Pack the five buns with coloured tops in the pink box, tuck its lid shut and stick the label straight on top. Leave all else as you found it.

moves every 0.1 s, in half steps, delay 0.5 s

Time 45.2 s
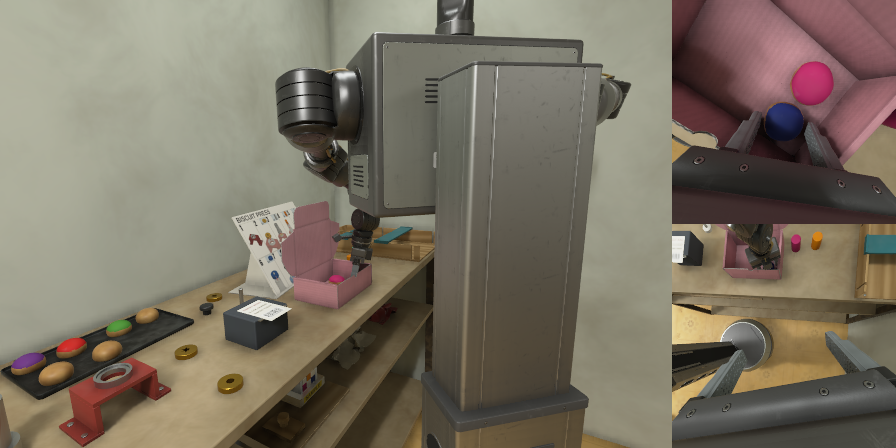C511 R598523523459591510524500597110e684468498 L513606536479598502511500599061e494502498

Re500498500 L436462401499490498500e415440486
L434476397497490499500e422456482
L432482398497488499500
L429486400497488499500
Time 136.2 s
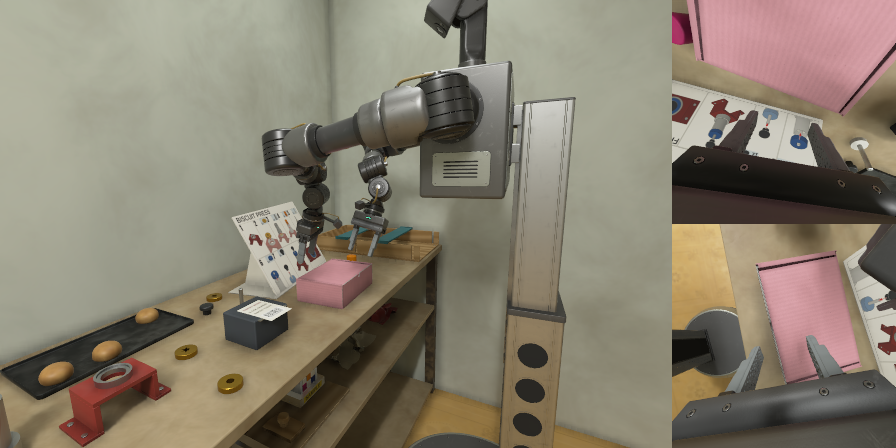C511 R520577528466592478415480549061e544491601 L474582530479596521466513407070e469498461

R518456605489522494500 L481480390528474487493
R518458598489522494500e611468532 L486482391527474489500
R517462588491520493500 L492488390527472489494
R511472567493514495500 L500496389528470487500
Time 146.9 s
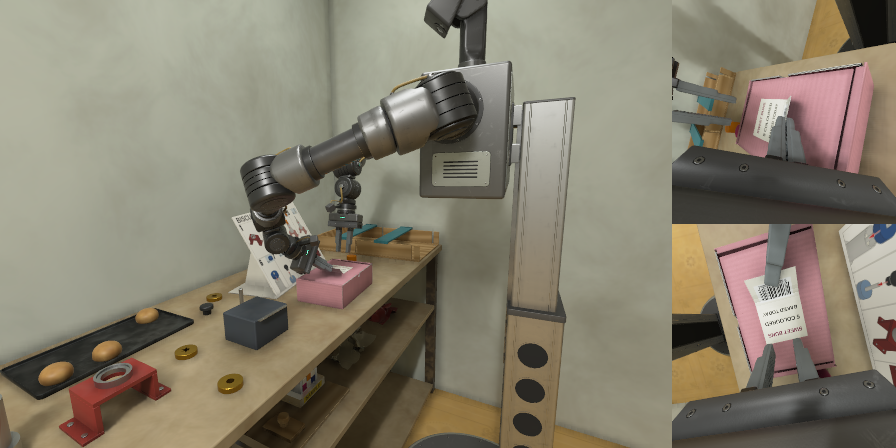C511 R505581539489597479411500546026e542486600 L495589518569559542470576443000e466514435

R494540489
R494550487
R496550487
R496538490
R497526496500500500500
R500518500
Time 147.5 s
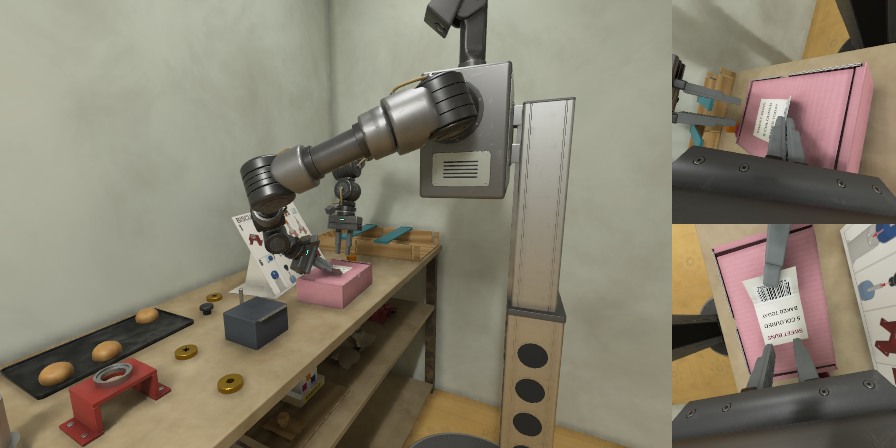C511 R505583538489597479411500546026e541488599 L495589518569559543470576443000e466514435

hold
hold
hold
hold
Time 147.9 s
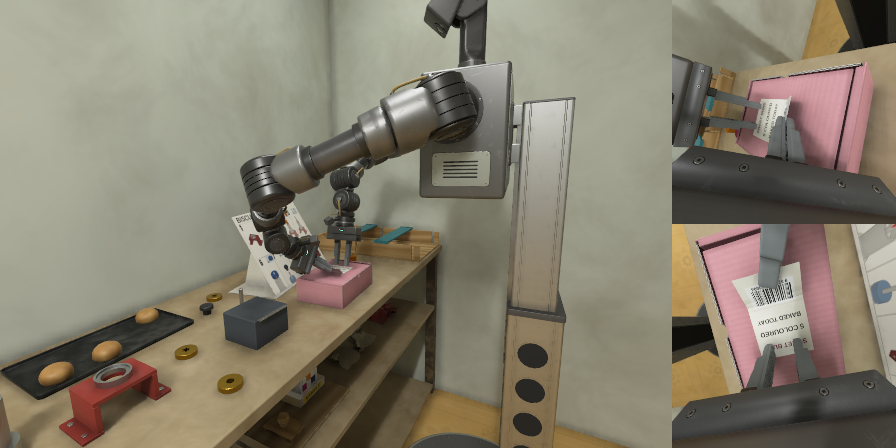C511 R504592536489597479411500546026e540495596 L495589518569559542470576443000e466514435

hold
R500496498
R497488494
R488486478
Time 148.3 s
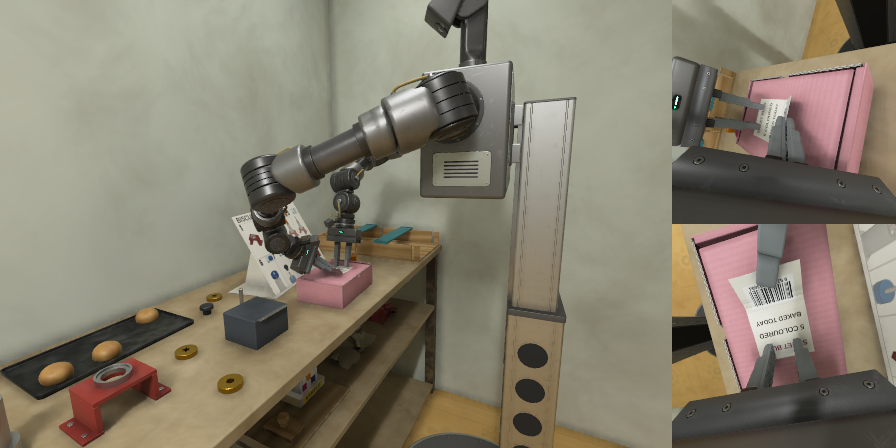C511 R504593536489597479411499546026e540496596 L495589518569559543470576443000e466514435

R482490463
R481500459
R485506468e479502471
R491512483
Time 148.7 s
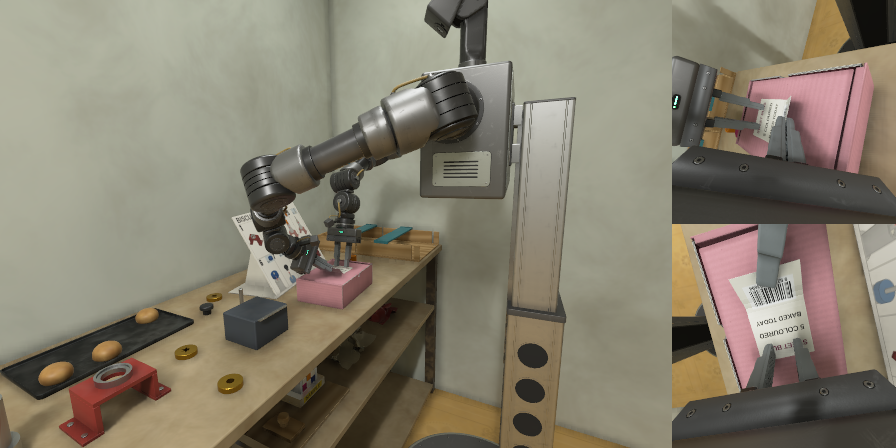C511 R504593535489597479411500546026e540496596 L495589518569559543471576443000e466514435

R497514494
hold
R500506502
hold
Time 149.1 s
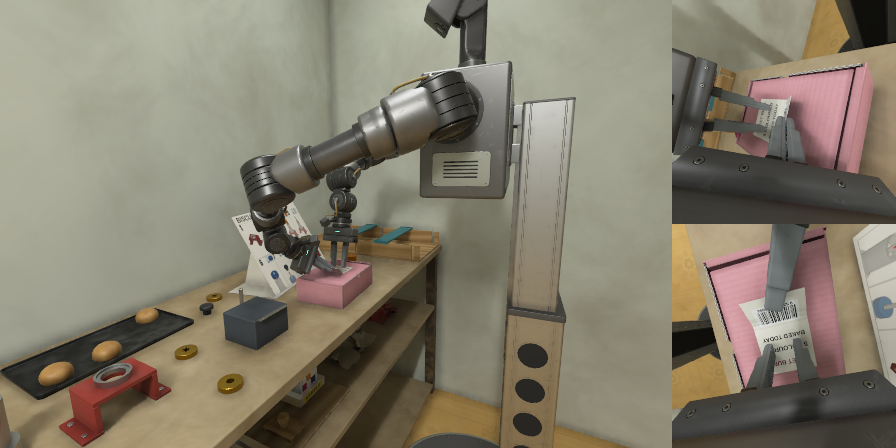C511 R501591530489597479411500546026e536496592 L495589518569559542470576443000e466514435

hold
hold
L500500500500502500511
hold
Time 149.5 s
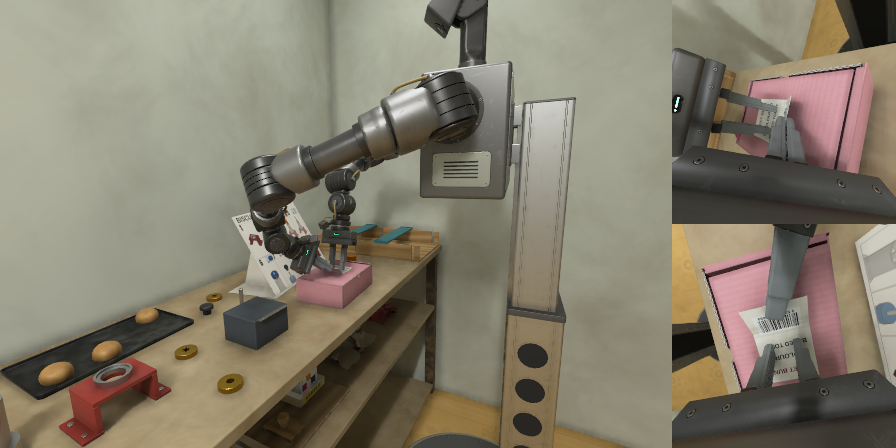C511 R500593528489597479411500546026e535497589 L495589518569559542470576443000e466514435

L500498500
hold
L498498498500500498503
L495498495
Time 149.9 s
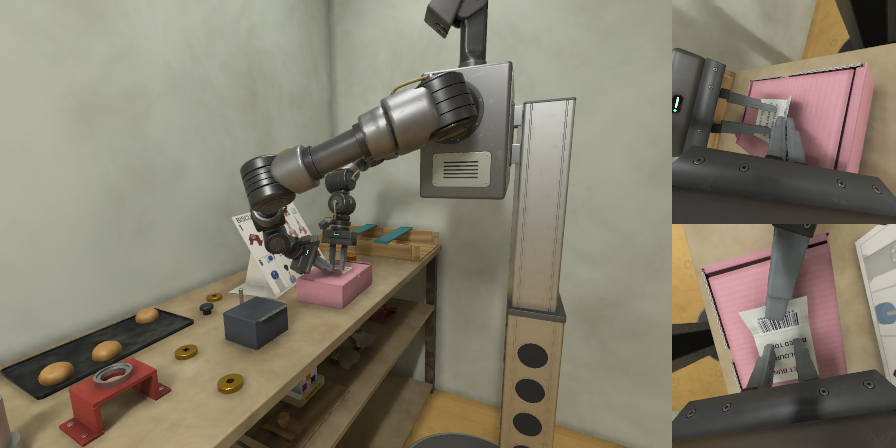C511 R500593528489597479411500546026e535497589 L495589518569559543470576442000e466514435

L489498484
L483494468
R500500500 L476482455498492498500
R500492498 L473466448491478495500
